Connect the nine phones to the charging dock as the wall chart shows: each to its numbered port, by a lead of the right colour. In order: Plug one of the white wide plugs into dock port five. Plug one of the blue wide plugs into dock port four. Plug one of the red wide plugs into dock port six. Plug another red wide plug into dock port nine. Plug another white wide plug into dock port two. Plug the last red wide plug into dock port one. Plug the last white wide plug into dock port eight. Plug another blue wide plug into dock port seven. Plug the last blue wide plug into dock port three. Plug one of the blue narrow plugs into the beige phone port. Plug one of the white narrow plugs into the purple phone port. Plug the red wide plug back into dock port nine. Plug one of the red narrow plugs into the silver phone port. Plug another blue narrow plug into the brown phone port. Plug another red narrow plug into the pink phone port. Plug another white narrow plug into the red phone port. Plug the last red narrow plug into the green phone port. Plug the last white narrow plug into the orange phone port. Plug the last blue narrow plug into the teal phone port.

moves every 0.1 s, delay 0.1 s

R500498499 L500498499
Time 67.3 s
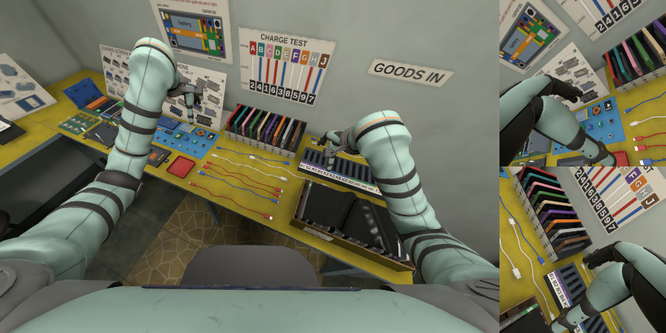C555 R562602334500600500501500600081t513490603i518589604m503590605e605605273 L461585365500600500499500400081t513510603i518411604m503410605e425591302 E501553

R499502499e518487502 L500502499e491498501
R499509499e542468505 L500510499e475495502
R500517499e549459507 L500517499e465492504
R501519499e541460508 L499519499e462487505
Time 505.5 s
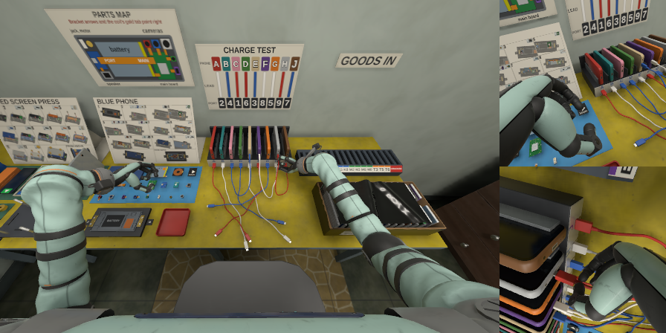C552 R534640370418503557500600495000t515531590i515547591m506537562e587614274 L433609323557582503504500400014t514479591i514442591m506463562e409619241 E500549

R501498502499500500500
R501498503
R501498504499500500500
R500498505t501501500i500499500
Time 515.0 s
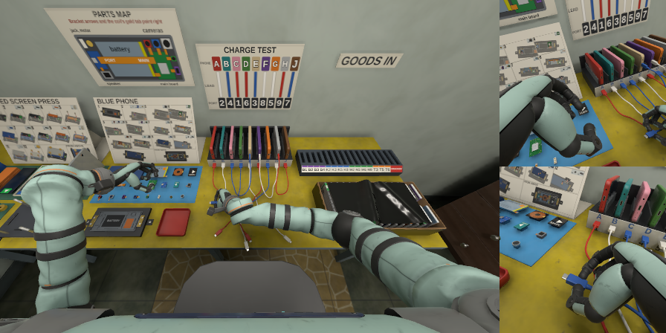C552 R473653323443582496502506600003t516528590i517548591m505537553e571611284 L433609323557582503504500400014t514479591i514442591m506463562e409619241 E500549

R529493477488512502500t501510495i501490494e521511481
R531493477487513503500t501512494i501489493e522510480
R532493478487513503500t502514493i502487492e522509478
R534493481487513504500t502516492i500486491e523508476
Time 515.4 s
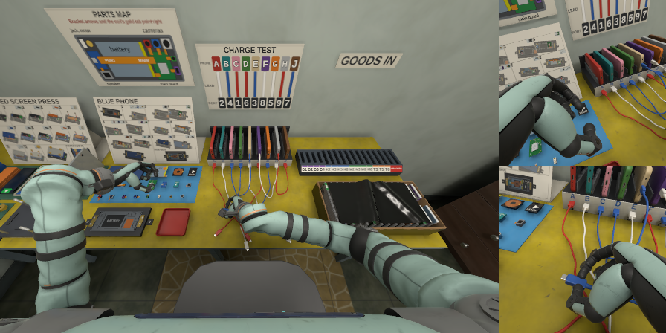C552 R484650315439579493517522596002t515528590i519548591m505537553e578615278 L433609323557582503504500400014t514479591i514442591m506463562e409619241 E500549

R535493483487513504500t503517490i500485489e525506476
R536493485488513505500e526503477
R537493487488513506500e528499478
R538494490488513506500e529496479
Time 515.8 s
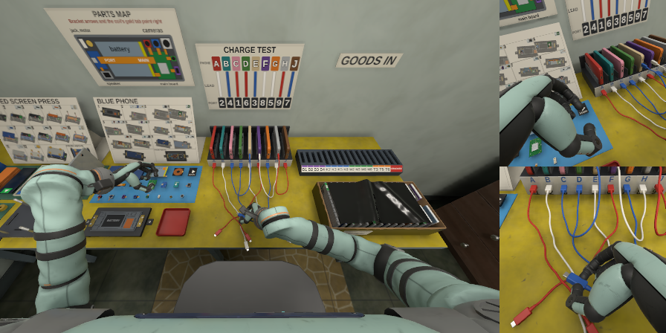C552 R501647308430571492534543583002t516528590i515548591m505537553e592617265 L433609323557582503504500400014t514479591i514442591m506463562e409619241 E500549

R538494493489513507500e530493479
R538493496489513507500
R538493498489513508500
R537492502490513509500
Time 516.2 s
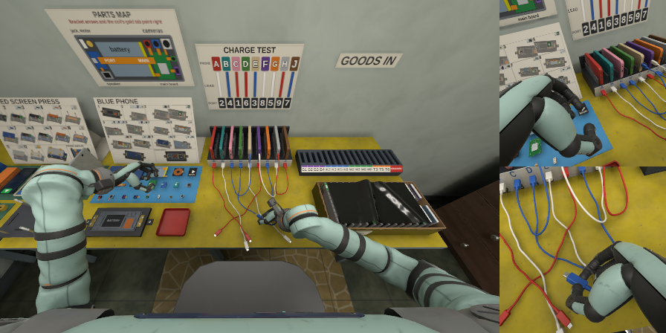C552 R515644306423563494543559569002t516528590i515548591m505537553e602614258 L433609323557582503504500400014t514479591i514442591m506463562e409619241 E500549

R536490508491512509500t501515492i503486491
R532489515491512509500t501511495i502490494m500501499
R526488522492513510500t500507496i501493496
R520488528493513510500t501508496i502492496
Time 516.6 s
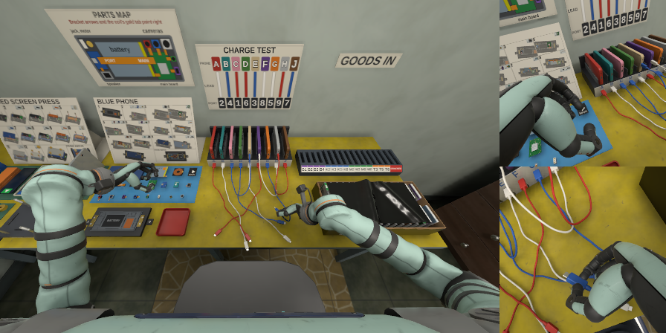C552 R530640312414551502545574551002t516528590i515548591m505538552e614607253 L433609323557582503504500400014t514479591i514442591m506463562e409619241 E500549

R515487531493513511500t501510495i502491494
R511487532493513511500t501512494i502489493m500500501
R508489532494513511500t501514493i502487492
R508490533495513512500t501515492i502486491
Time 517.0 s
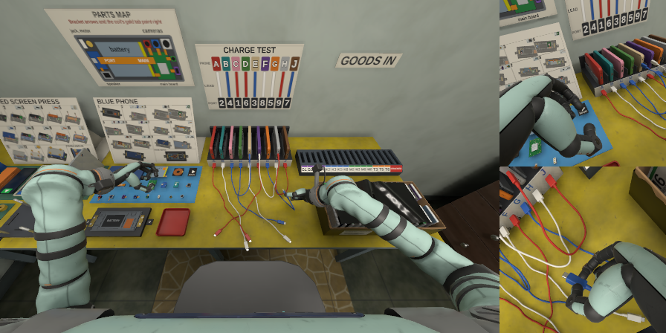C552 R536634328408535516539587532003t516528590i518548591m505538552e616604257 L433609323557582503504500400014t514479591i514442591m506463562e409619241 E500549

R509492534496513512500t502517490i501484489
R509496533496513512500
R509500533497513512500
R510504533498513513500
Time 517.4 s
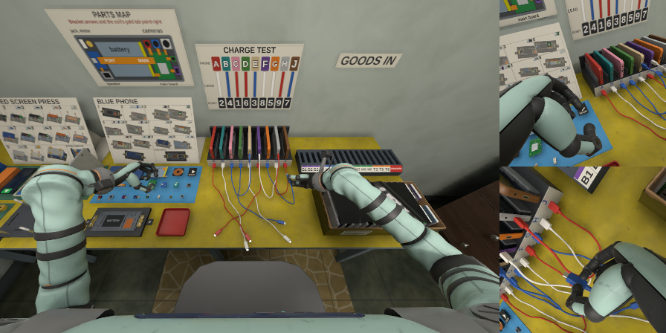C552 R540632344407519532526595519003t516528590i516548591m505538553e613605261 L433609323557582503504500400014t514479591i514442591m506463562e409619241 E500549

R509509532498513513500
R508512532499514513500
R506513532500513512500
R504512530500511510500
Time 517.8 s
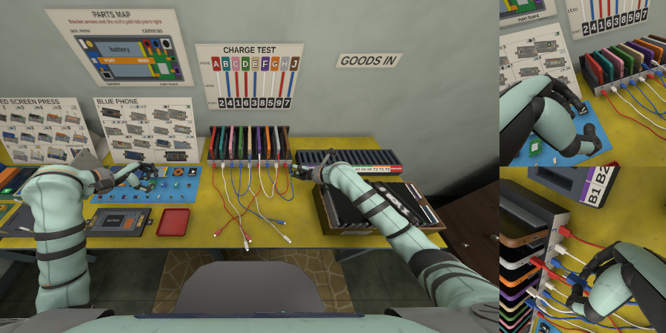C552 R543636357412504548512598514003t516528590i516548591m505538553e607609263 L433609323557582503504500400014t514479591i514442591m506463562e409619241 E500549

R502510527500509508500
R501506522
R500504515500502501500
R499501507t502515492i503486491
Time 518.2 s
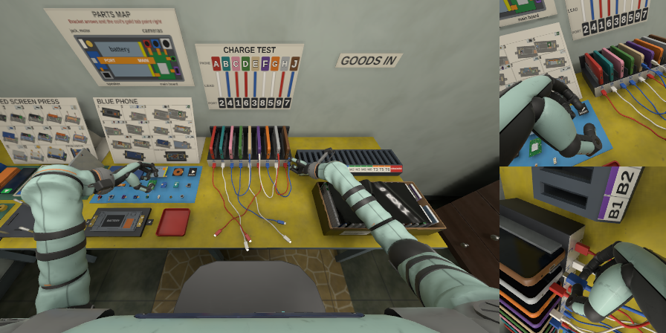C552 R545640369417495556503599513003t516528590i516548591m505538553e600611269 L433609323557582503504500400014t514479591i514442591m506463562e409619241 E500549

Rt501514493i502488492
Rt501509495i502492495m500500499
Rt500507496i501493496
R501499499
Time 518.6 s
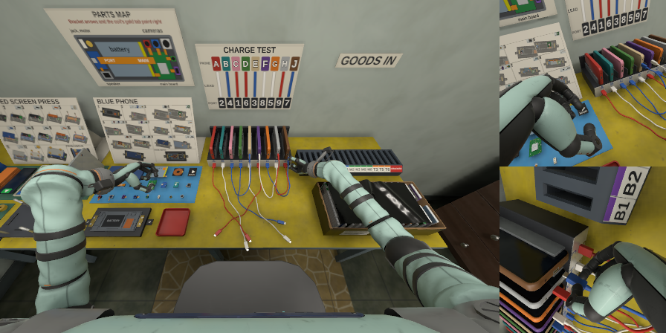C552 R544640370418495557503599513003t516528590i517548591m505538552e598611270 L433609323557582503504500400014t514479591i514442591m506463562e409619241 E500549

hold
R499499503501499497500
R498499507501497493500
R499498506501497494500
